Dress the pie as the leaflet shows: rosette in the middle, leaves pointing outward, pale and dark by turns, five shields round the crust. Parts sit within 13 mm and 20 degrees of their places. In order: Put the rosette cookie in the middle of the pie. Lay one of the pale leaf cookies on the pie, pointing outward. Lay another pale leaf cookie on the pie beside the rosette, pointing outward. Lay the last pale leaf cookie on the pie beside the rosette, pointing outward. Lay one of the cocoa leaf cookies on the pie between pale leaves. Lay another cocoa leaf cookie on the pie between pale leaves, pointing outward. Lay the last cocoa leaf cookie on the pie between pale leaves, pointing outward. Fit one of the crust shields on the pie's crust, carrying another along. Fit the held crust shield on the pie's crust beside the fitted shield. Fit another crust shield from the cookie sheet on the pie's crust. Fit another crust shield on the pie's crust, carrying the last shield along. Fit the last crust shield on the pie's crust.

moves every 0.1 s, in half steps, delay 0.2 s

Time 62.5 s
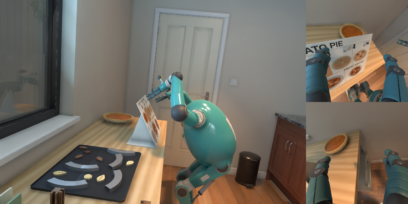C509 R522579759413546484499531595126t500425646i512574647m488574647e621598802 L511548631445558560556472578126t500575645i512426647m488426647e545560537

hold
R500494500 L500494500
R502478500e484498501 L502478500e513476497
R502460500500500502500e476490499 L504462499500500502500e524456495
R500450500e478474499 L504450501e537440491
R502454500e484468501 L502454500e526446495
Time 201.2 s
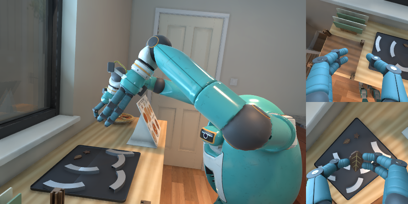C509 R449567506470594518572510569026t500476629i512520631m488518630e512525553 L473537396446584490485502599044t500531646i512470646m488470646e552526357

R524414530509500517500e530440529
R534434545509500517500e536448546
R532460540507500511500e529470542
R516486521e511494520
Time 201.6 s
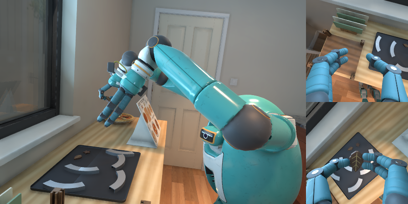C509 R453545510458587524570514570026t500476629i512520631m488518630e517513557 L473537396446584490485502599044t500531646i512470646m488470646e552526357

Re501502503
hold
hold
B500499500
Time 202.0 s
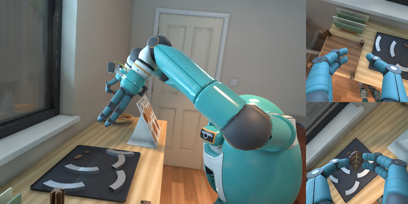C509 R457540516453584527569516571026t500476629i512520631m488518630e521510563 L473537396446584490485502599044t500531646i512470646m488470646e552526357

B499497501
B499494502
R502500501499500502500 B499491502
B498488503
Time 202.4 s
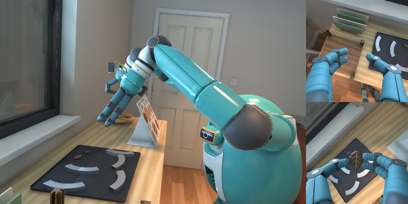C509 R457540516453584527569515571026t500476629i512520631m488518630e521510563 L473537396446584490485502599044t500531646i512470646m488470646e552525358

B497486504
B497483505
R500500500 B497480505
B497477506
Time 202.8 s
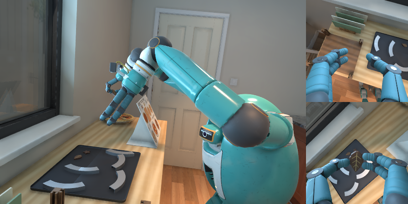C509 R457540519453584526568516571026t500476629i512520631m488518630e520510568 L474537399446584490484502599044t500531646i512470646m488470646e554525362

B496475507
B495473507
B495471508
B495469509
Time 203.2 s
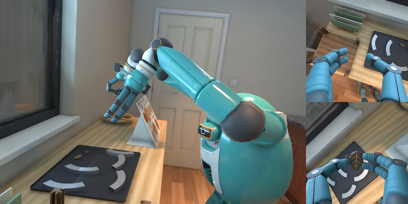C509 R456540526452584526567516572026t500476629i512520631m488518630e518510576 L475537406447584489482502598044t500531646i512470646m488470646e556525371

B495467509
B495466509
B494465509
B494463510
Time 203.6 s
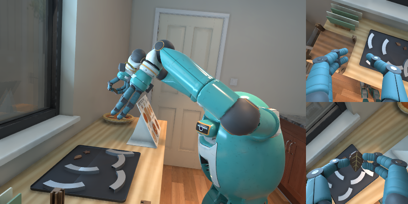C509 R455540537451584524565516574026t500476629i512520631m488518630e516510587 L478537418447584487479502598044t500531646i512470646m488470646e559525384

B494462510
B494462511
B494461511
B494461511
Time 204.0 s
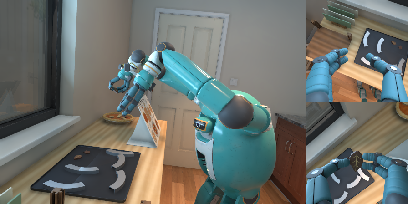C509 R454540548451584523563516576026t500476629i512520631m488518630e513510601 L480537431447584486477502597044t500531646i512470646m488470646e562525399

B493461510
B493462510
B494462510
B495463510
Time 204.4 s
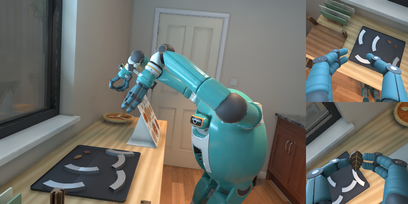C509 R452540561450584521560516578026t500476629i512520631m488518630e509510615 L482537444448584484473502596044t500531646i512470646m488470646e565525415

B494464510
B494465510
B495466509
B495468509
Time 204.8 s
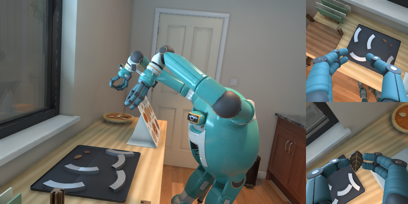C509 R449540573449584519558516580026t500476629i512520631m488518630e505510629 L483537457448584482470502595044t500531646i512470646m488470646e567525430

B495469508
B495471508
B496474507
B496476506
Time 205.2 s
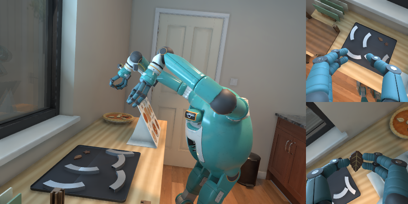C509 R447540583449584518555516582026t500476629i512520631m488518630e501510641 L484537468449584481468502595044t500531646i512470646m488470646e569525444

B496479506
B497481506
B498484504
B498487503
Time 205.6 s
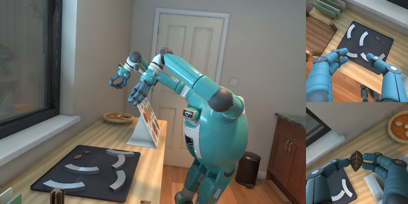C509 R445540591448584517554516583026t500476629i512520631m488518630e498510649 L484537477449584480466502594044t500531646i512470646m488470646e570525454

B498489503
B498492503
B499495501
hold
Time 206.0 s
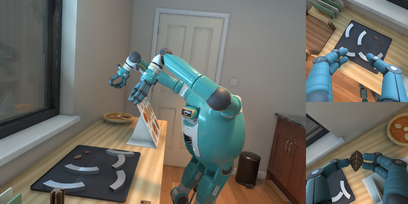C509 R444540595448584516553516583026t500476629i512520631m488518630e496510654 L484537481450584479465502594044t500531646i512470646m488470646e570525460

hold
hold
hold
hold
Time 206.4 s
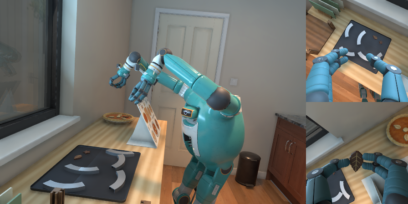C509 R444540596448584516553516583026t500476629i512520631m488518630e496510655 L484537482450584479464502593044t500531646i512470646m488470646e570525461

hold
hold
hold
R499502537496508496500
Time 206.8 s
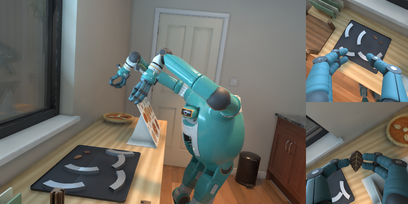C509 R444540596448584516553516583026t500476629i512520631m488518630e496510655 L485537482450584479464502593044t500531646i512470646m488470646e570525461

R496506575494516492500
R495510595491520489500
R495516598490522488500
R495522598491522489500
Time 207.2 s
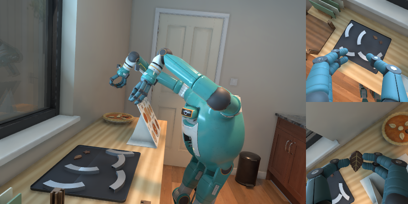C509 R443541607453586518560517579026t500476629i512520631m488518630e497510661 L485537482450584479465502593044t500531646i512470646m488470646e570525461

R496528596491522489500
R497532595491522489500
R496536594490522488500
R496542591490520488500
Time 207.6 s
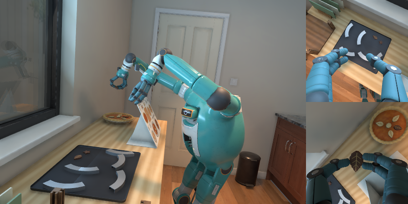C509 R443546628464591518573517566026t500476629i512520631m488518630e502514676 L485537482450584479465502593044t500531646i512470646m488470646e570525461

R496548588491520489500
R495554585491522489500
R495560582491522489500
R496566575491522489500
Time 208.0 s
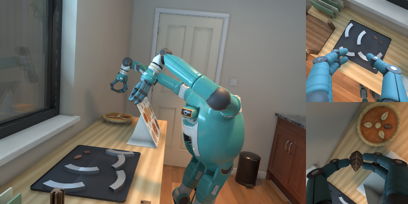C509 R442555646473595516583515554026t500476629i512520631m488518630e508518689 L485537482450584479465502593044t500531646i512470646m488470646e570525461

R496572570491522489500
R494578563490522491500e517510520
R496582555490522491500e509514514
R497586548490520488500
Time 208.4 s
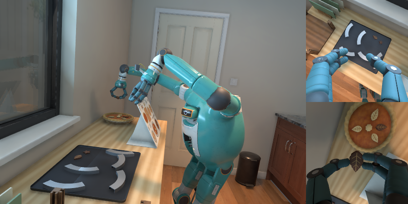C509 R441572665485598512593510536026t500476629i512520631m488518630e513522696 L485537482450584479465502593044t500531646i512470646m488470646e570525461

R496592540490520488500
R497598530491522489500
R498594520491522492500
R499582513491518492500
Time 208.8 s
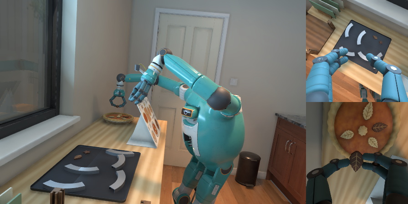C509 R441589674494600506598504522026t500476629i512520631m488518630e514527698 L485537482450584479464502593044t500531646i512470646m488470646e570525461

R499566507493514493500
R499536501
R500510500
R501500499500500500500
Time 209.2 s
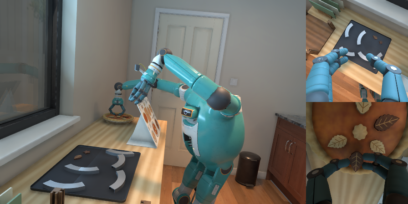C509 R441607677501600500600499507026t500476629i512520631m488518630e511534696 L485537482450584479464502593044t500531646i512470646m488470646e570525461

hold
hold
hold
R499510501500504500500
R499520504500508500500
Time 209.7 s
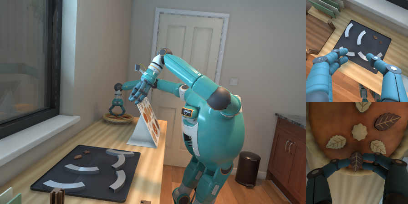C509 R441609677502600500600498507026t500476629i512520631m488518630e511535696 L485537482450584479464502593044t500531646i512470646m488470646e570525461

R500524503
R500520500
R500514500
R500510500
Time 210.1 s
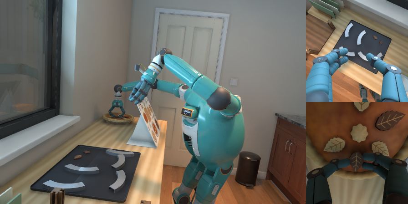C509 R441612678502600500600498503026t500476629i512520631m488518630e510536696 L485537482450584479464502593044t500531646i512470646m488470646e570525461

hold
hold
hold
R500500500t500502500i500498499m500498500
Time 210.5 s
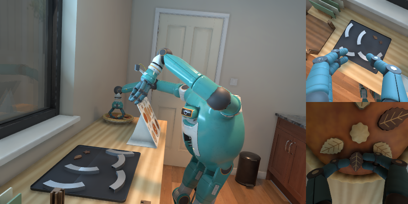C509 R441615678502600500600498503026t500476629i512520631m488518630e510537696 L485537482450584479464502593044t500531646i512470646m488470646e570525461

R500502500t500501500i500499500m500499500
Rt500499500i500502500m500502500
R500496500t500497500i500503500m500503500
R500484500t500496500i500504500m500504500
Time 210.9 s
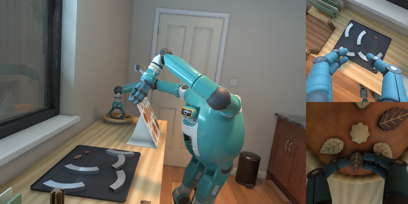C509 R441615678502600500600498503027t500475630i512520631m488518631e510537696 L485537482450584479464502593044t500531646i512470646m488470646e570525461

R500470500501498501500t500493500i500507500m500509500
R501456499503492503500t500497500
R503446497504484504500
R501434496506476508500
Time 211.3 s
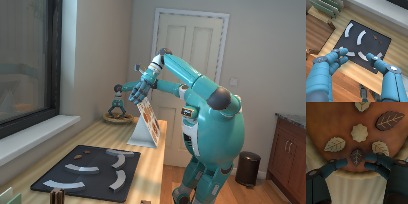C509 R441611678501600500600499504036t500471629i512524631m488523631e510536696 L485537482450584479464502593044t500531646i512470646m488470646e570525461

R501424493508468510500
R501418487508466510500
R502420483508466510500
R502422480508464510500e514468505
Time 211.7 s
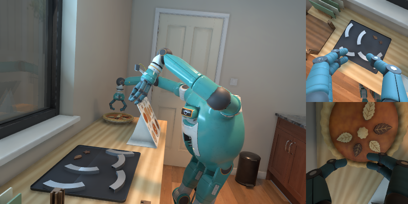C509 R441595676494600505597504525042t500470629i512528631m488528631e514530698 L485537482450584479464502593044t500531646i512470646m488470646e570525461

R503424476508464510500
R503424470506466511500
R503426467506466511500
R502430462508466510500
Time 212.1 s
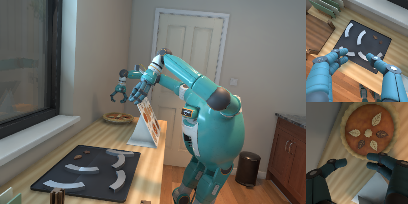C509 R441577671484598508586510550042t500470629i512528631m488529631e517523700 L485537482450584479464502593044t500531646i512470646m488470646e570525461

R502432456508466510500
R502436448508464510500
R502442445508464510500
R503448440508466510500
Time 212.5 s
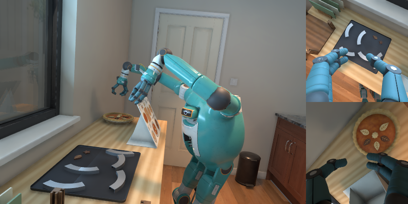C509 R441561662474596508569513571042t500470629i512528631m488529631e517520699 L485537482450584479464502593044t500531646i512470646m488470646e570525461

R503452435506466511500
R502458432506464511500
R502462429506464511500
R502468426508466510500e480484471
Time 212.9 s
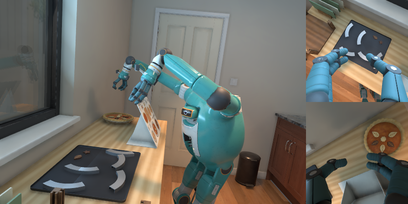C509 R442550648465594505546513588042t500470629i512528631m488529631e514518695 L485537482450584479464502593044t500531646i512470646m488470646e570525461

R502472423508466510500
R503478422506466511500
R503484422506464511500
R503488422506464511500
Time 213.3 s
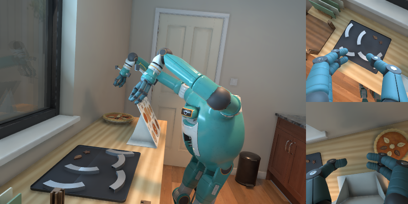C509 R442543632457590499520510598042t500470629i512528631m488529631e510515689 L485537482450584479464502593044t500531646i512470646m488470646e570525461

R503492419506466511500
R503494419506466511500
R502494421509464511500
R502496421509464511500
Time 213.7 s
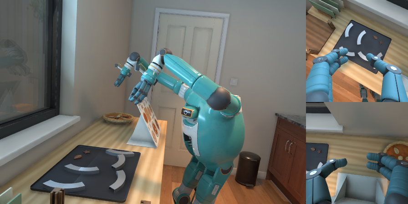C509 R443541614451587492492505600042t500470629i512528631m488529631e505515682 L485537482450584479464502593044t500531646i512470646m488470646e570525461

R502500426505468510500
R502500456503482506500
R501500487
hold
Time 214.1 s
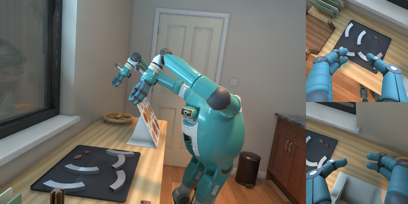C509 R443540597448584484468499595042t500470629i512528631m488529631e500515673 L485537482450584479464502593044t500531646i512470646m488470646e570525461

hold
hold
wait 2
B501502500
B502505500
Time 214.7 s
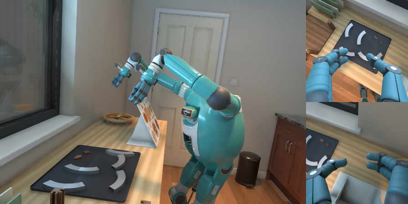C509 R443540597448584484468498595042t500470629i512528631m488529631e500515672 L485537482450584479464502593044t500531646i512470646m488470646e570525461

B503508500
B504510500
B505513500
B506515500
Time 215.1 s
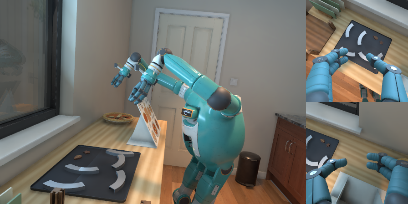C509 R443540595448584484468498595042t500470629i512528631m488529631e500515670 L484537481450584479464502593044t500531646i512470646m488470646e570525459

B506517500
B507519500
B508522500
B509524500
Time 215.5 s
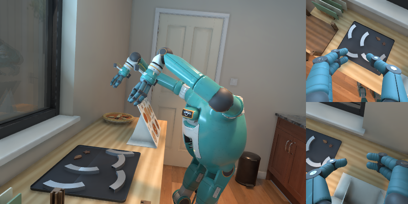C509 R443540588448584484468498595042t500470629i512528631m488529631e499515663 L484537474450584479464502593044t500531646i512470646m488470646e570525452

B510526500
B511528499
B512529499
B512531500
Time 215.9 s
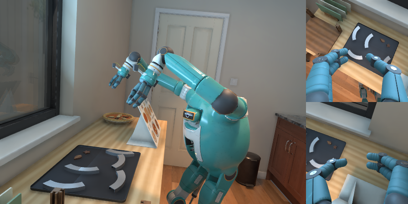C509 R443540577448584484468498595042t500470629i512528631m488529631e499515652 L484537462450584479464502593044t500531646i512470646m488470646e570525441

B512533500
B513534500
B514535500
B514536500
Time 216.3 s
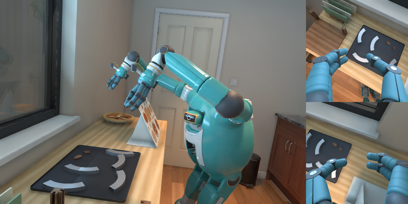C509 R443540562448584484468498595042t500470629i512528631m488529631e499515637 L484537448450584479465502594044t500531646i512470646m488470646e569525426

B514537500
B514538500
B515538500
B515539499
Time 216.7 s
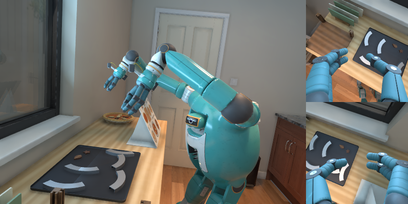C509 R442540545448584484468498595042t500470629i512528631m488529631e499515620 L483537431450584479465502594044t500531646i512470646m488470646e569525409

B515539499
B515539500
B515539500
B515539500
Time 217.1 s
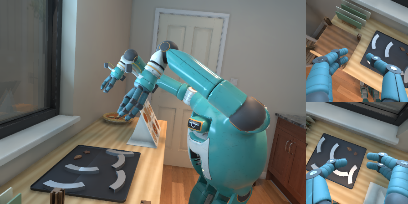C509 R442540529448584484468498595042t500470629i512528631m488529631e499515602 L483537415450584479465502594044t500531646i512470646m488470646e568525391

B515539500
B515538500
B515538500
B514537500
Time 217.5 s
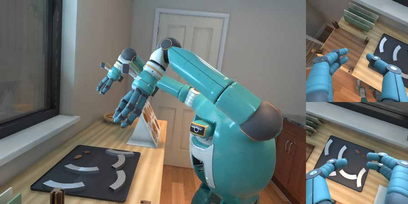C509 R442540508448584484468498595042t500470629i512528631m488529631e498515583 L482537394450584479465502594044t500531646i512470646m488470646e568525372

B513535500
B513534499
B513533499
B512532500
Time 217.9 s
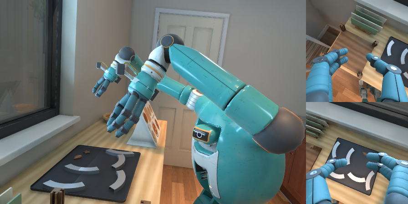C509 R441540492448584484468498595042t500470629i512528631m488529631e498515566 L482537378450584479465502594044t500531646i512470646m488470646e567525355

B512530500
B511528500
B510526500
B509524500
